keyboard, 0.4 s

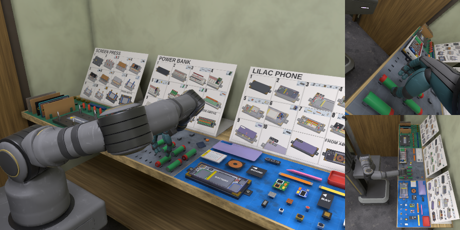R -41 452 811, 0 100 1, -78 0 63, 31, tips 13 18 104, 18 61 105, 4 61 106. Base. Camera 494, -1 37 93, 100 2 0

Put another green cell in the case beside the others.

> f1 s1 x1
